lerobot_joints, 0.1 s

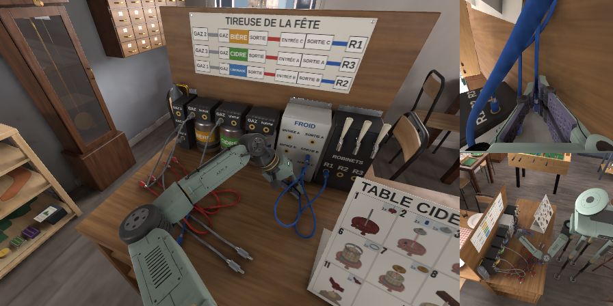R joints -67 71 80 102 -106 -73 -40, 745 -15 30, 14 -69 -71, -13 70 -70, 5. Torso joints 602. Base. Camera 235 33 563, 72 30 -63, 38 -92 0
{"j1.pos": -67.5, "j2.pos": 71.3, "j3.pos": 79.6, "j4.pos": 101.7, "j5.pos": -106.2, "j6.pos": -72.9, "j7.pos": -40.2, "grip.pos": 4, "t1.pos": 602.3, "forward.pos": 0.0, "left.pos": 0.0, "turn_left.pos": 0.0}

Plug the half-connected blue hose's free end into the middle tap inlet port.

{"j1.pos": -68.5, "j2.pos": 71.0, "j3.pos": 79.4, "j4.pos": 102.8, "j5.pos": -105.9, "j6.pos": -72.5, "j7.pos": -40.4, "grip.pos": 0, "t1.pos": 602.3, "forward.pos": 0.1, "left.pos": 0.0, "turn_left.pos": 0.0}
